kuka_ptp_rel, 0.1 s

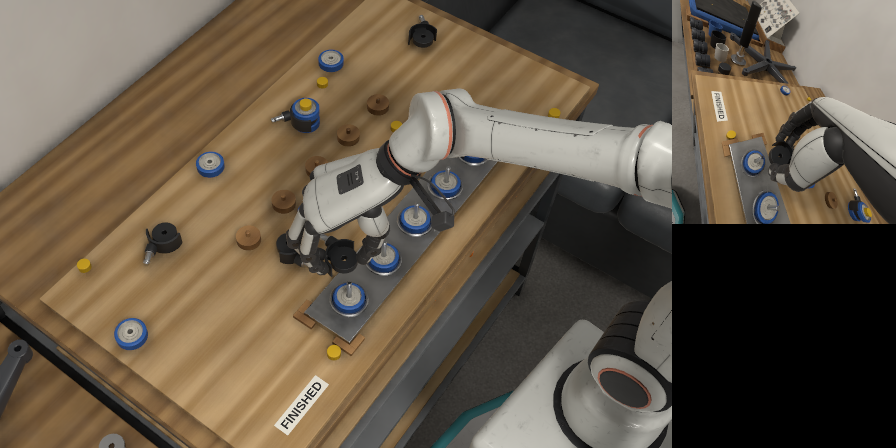R joints -5 -12 127 24 51 -81, 483 147 126, 1 -1 -100, 64 77 -1, 43, tips 23 34 177, 34 97 178, 9 99 178, -15 60 79, -31 59 72. Torso joints 379. Base. Camera 5 650 1190, 40 -41 -82, -72 -69 -1

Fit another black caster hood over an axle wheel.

PTP_REL {A1 -0.14, A2 0.17, A3 -0.22, A4 0.03, A5 0.43, A6 -0.43}
GRIP(27.8)
